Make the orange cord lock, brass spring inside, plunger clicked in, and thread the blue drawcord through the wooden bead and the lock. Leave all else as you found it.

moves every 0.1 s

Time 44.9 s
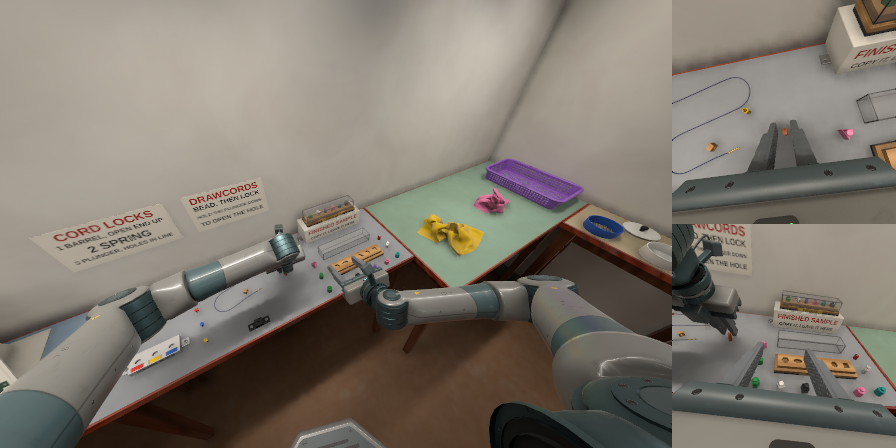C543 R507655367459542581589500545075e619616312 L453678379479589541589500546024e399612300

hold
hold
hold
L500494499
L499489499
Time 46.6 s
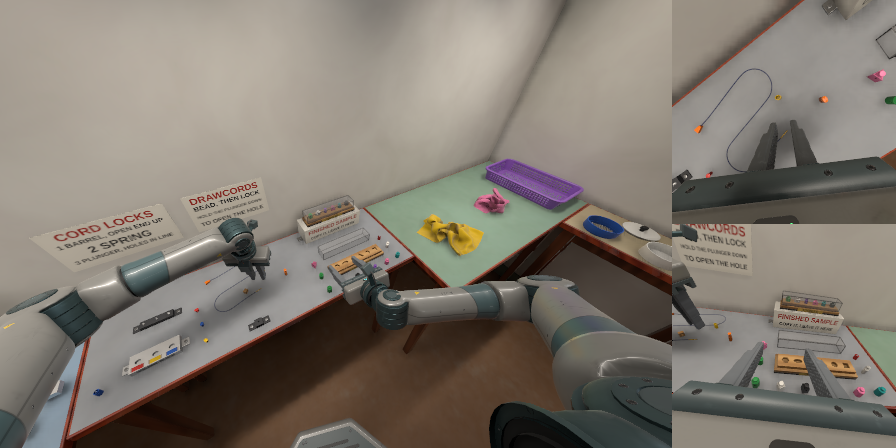C543 R507655367459542581589500545075e619616312 L432673365496598517600504502024e377600292

L470502479487518499500
L472502480488517499500
L477501483490514499500
L483500487493510499500
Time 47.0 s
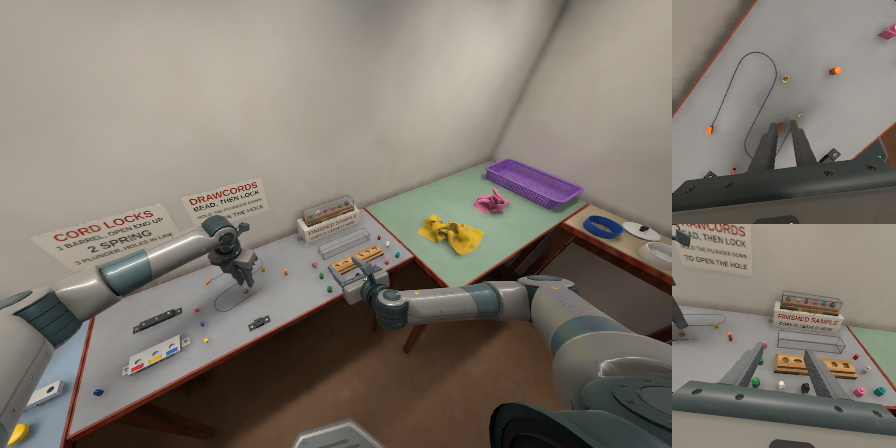C543 R507655367459542581589500545075e619616312 L423674359499600504598501482024e372597289

L490499492496506499500
hold
L499499498499501500500
hold
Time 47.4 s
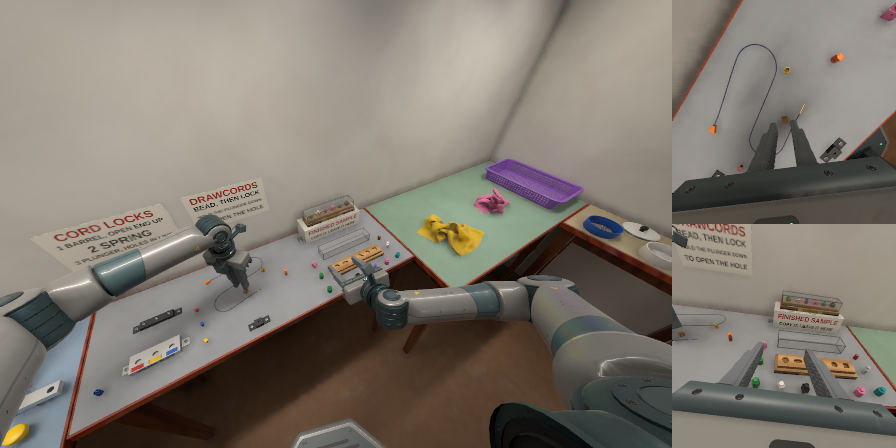C543 R507655367459542581589500545075e619616312 L420674357500600500597500477024e371596288

hold
hold
hold
L500503499
L501507499
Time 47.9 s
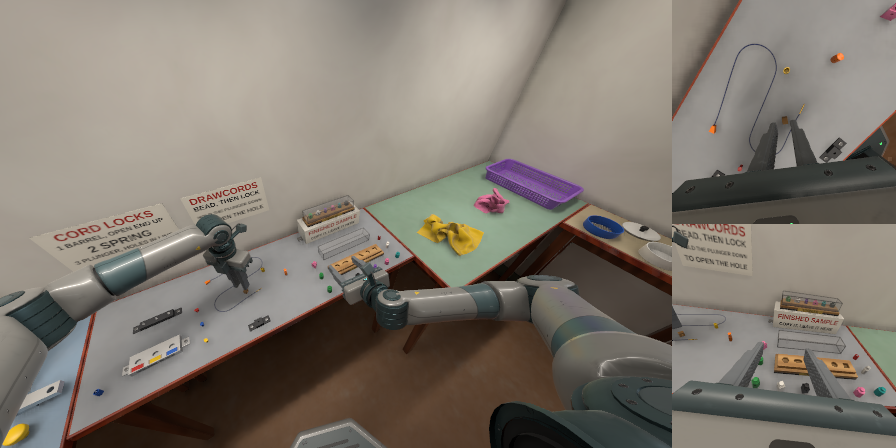C543 R507655367459542581589500545075e619616312 L420674357500600500597500477024e371596288

L501513499
L502516500
L501517500
L501515500e506505502
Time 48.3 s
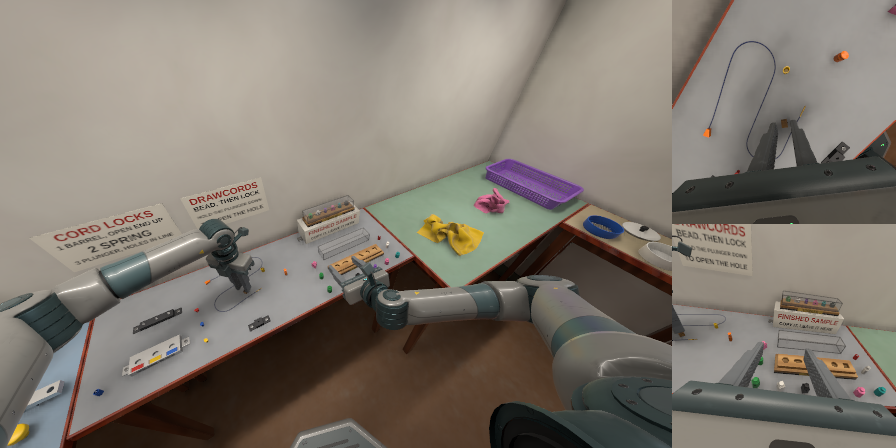C543 R507655367459542581589500545075e619616312 L421679358500600500597500477024e373599288

L501513499e505503503
L501510499
R500499499
L501503499
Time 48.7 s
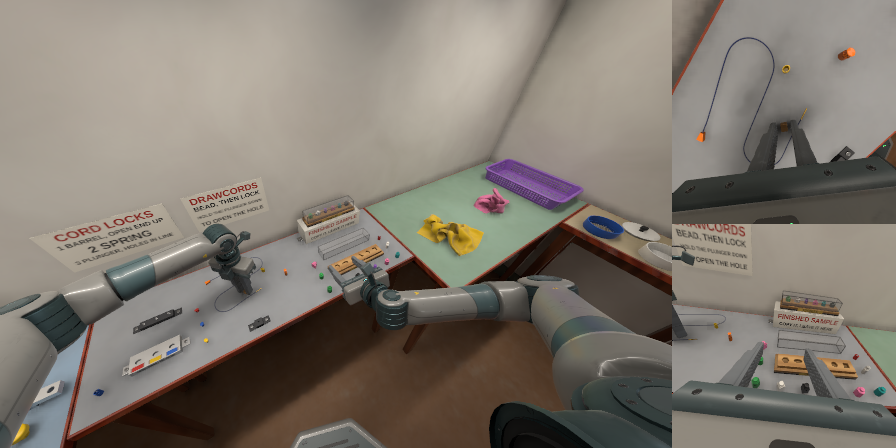C543 R507655367459542581589500545075e619616312 L421683358500600500597500477024e374600289

hold
hold
L500499499
L500499499500500500476
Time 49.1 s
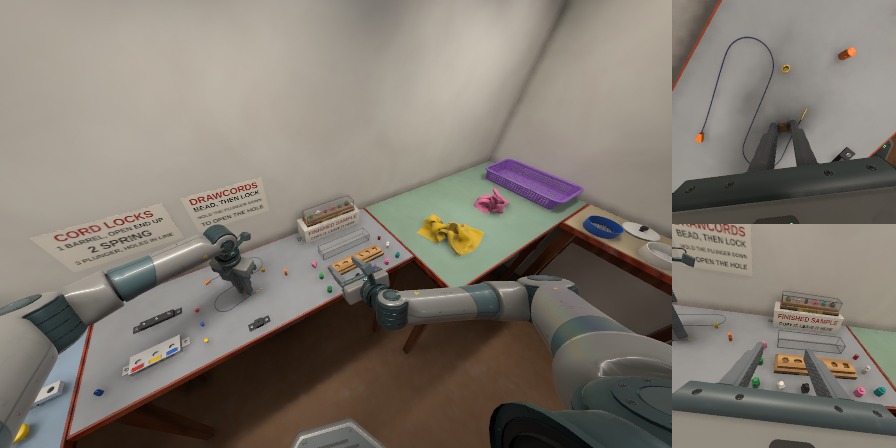C543 R507655367459542581589500545075e619616312 L421683358500600500597500477024e374600289

hold
hold
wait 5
L500493499
L500487499
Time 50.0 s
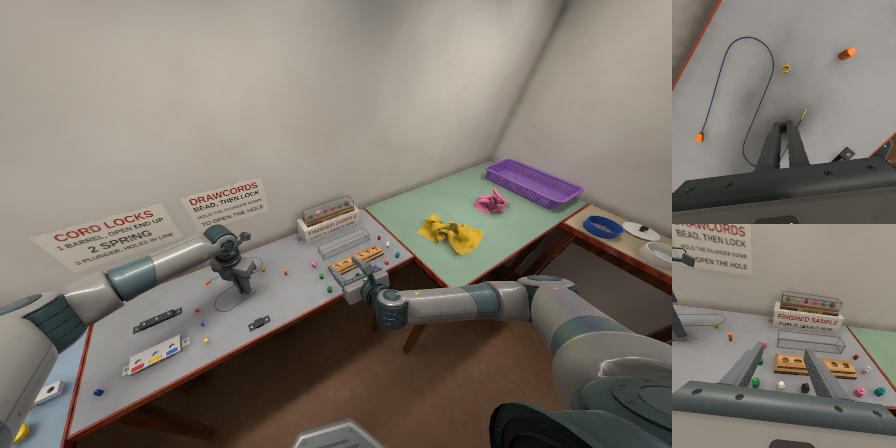C543 R507655367459542581589500545075e619616312 L421683358500600500597500477012e374600289

L500477499
L502470500
L510472504
L521479510
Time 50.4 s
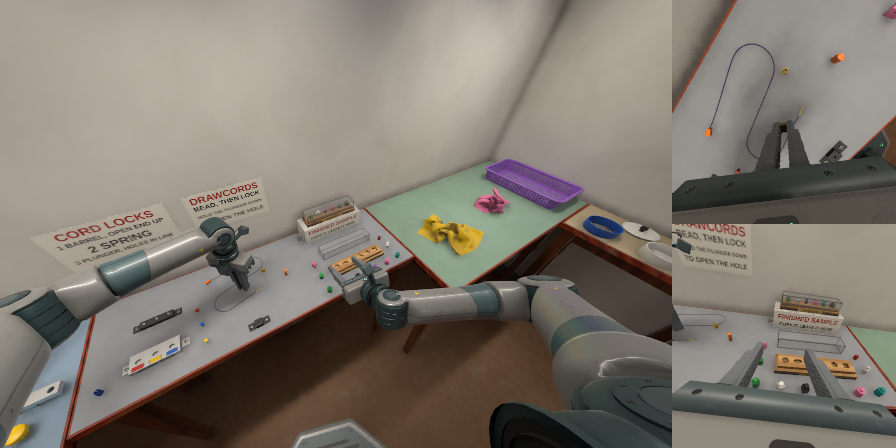C543 R507655367459542581589500545075e619616312 L422675358500600500597500477012e372596289

L530489514
L536494517
L538497518
L539498518
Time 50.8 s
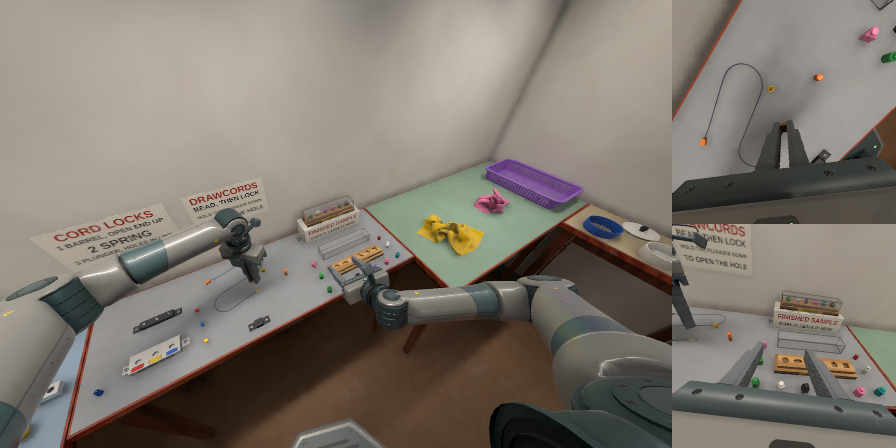C543 R507655367459542581589500545075e619616312 L432673363500600500597500477012e380596296

L539499517
L538499517
L537499517
L536499517
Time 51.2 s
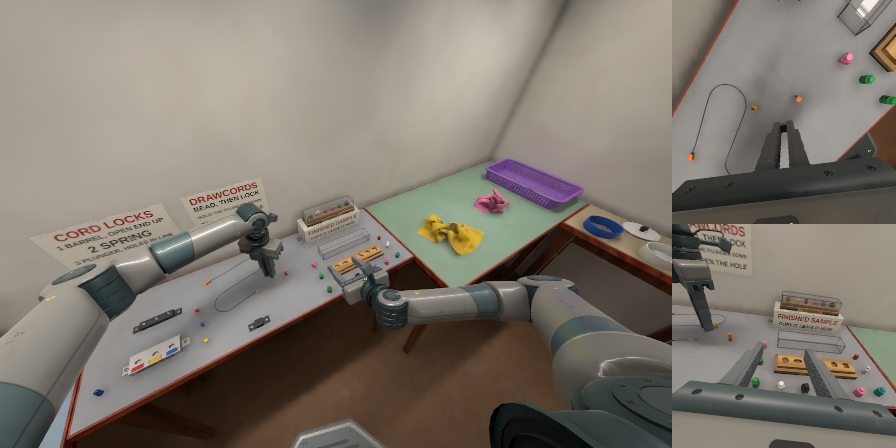C543 R507655367459542581589500545075e619616312 L444673369500600500597500477012e390597304

L530499514
L522499510
L512498505
hold
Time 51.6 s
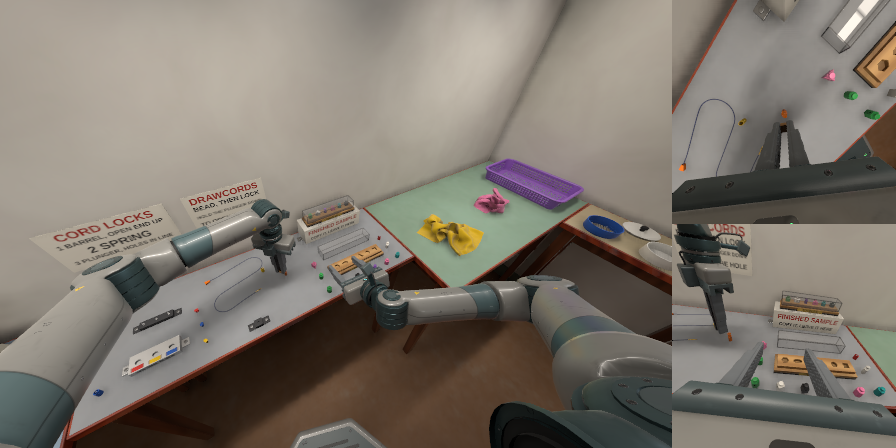C543 R507655367459542581589500545075e618616312 L452673373500600500597500477012e398597308

hold
L500499499
hold
hold
L501502503
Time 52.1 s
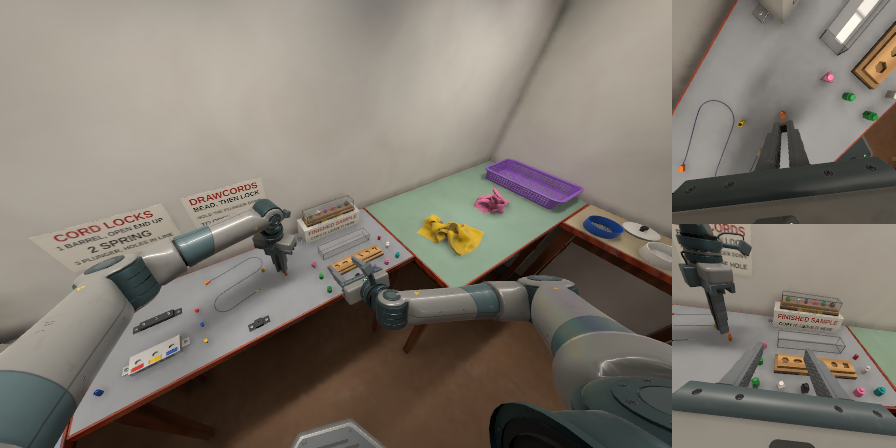C543 R507655367459542581589500545075e619616312 L453673373500600500597500477012e398597308

L502504506
L502506509
L502506509
L502504507
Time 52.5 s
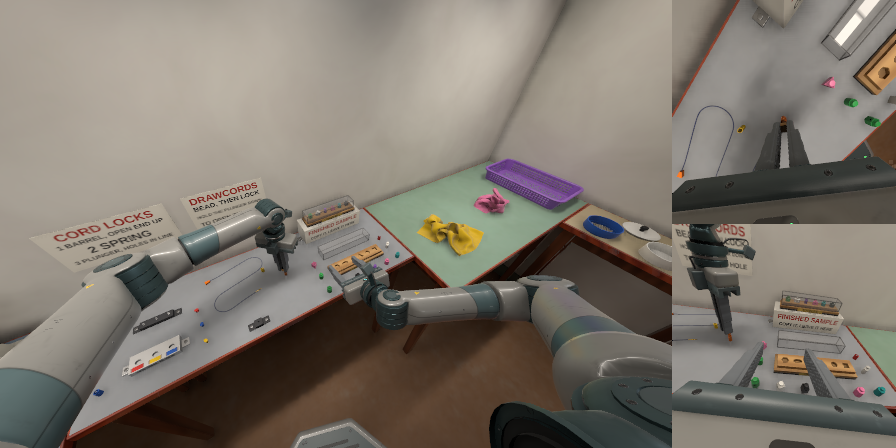C543 R507655367459542581589500545075e619616312 L453675376500600500597500477012e401597309

L501502503
L500501501
L499502499
L499503499
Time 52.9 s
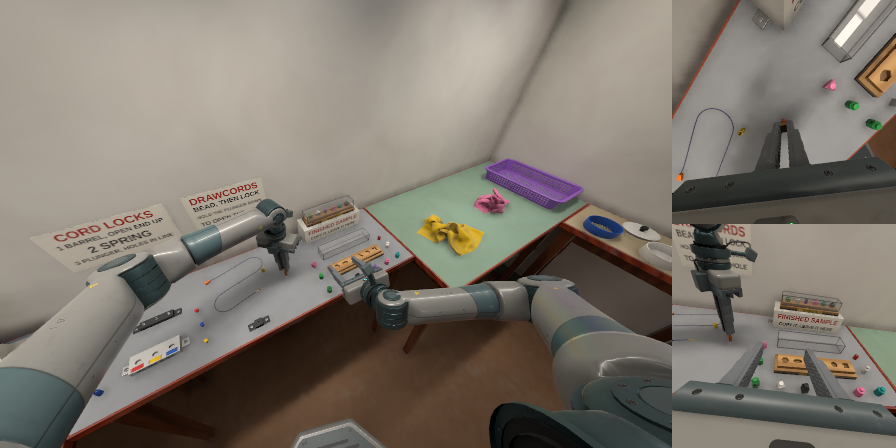C543 R507655367459542581589500545075e619616312 L454676377500600500597500477012e402597310

L500503499
L500503499
L500502499
hold
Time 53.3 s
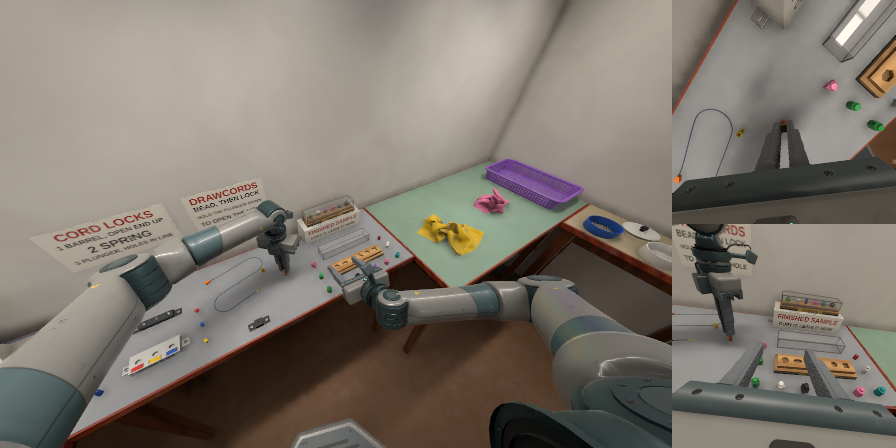C543 R507655367459542581589500545075e619616312 L454677377500600500597500477012e403598310

hold
hold
L499500499
hold
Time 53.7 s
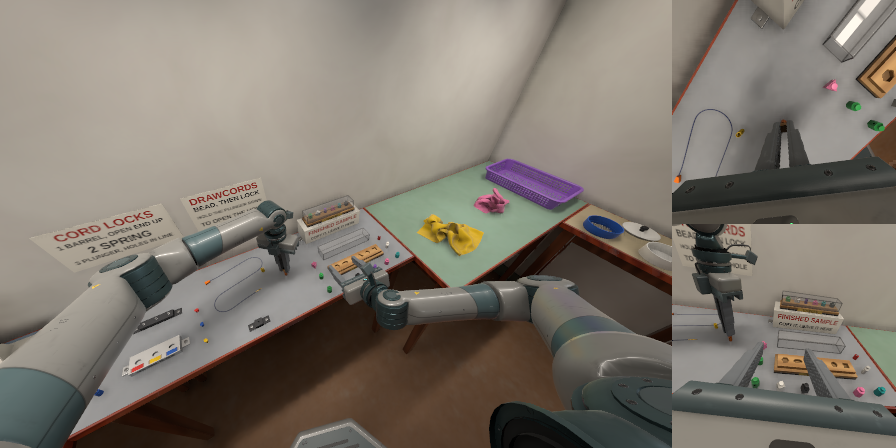C543 R507655367459542581589500545075e619616312 L454677377500600500597500477012e403598310

hold
hold
hold
L500497498
L499493498
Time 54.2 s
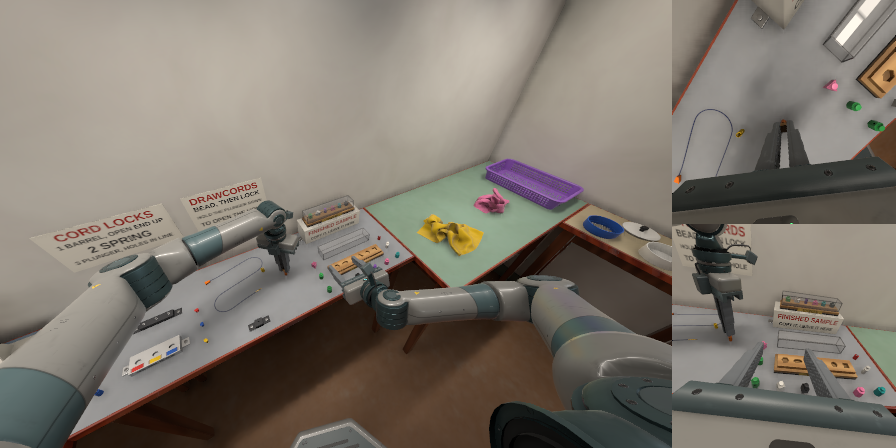C543 R507655367459542581589500545075e619616312 L454677377500600500597500477012e403598310

L498487498500498500500
L495483497500496500500
L489486494500490500500
L482492491500485500500
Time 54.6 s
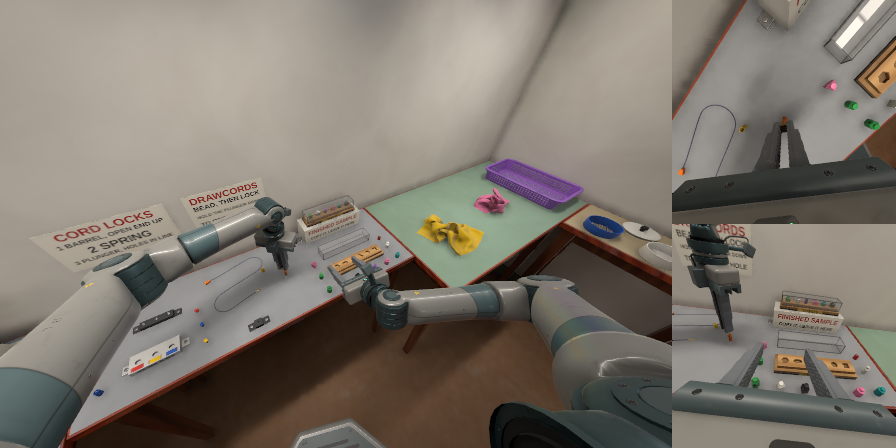C543 R507655367459542581589500545075e619616312 L453673376500600500598500481012e400596309

L476497488500480500500
L473500486500478500500
L473501486500477500500
L473502485500476500500
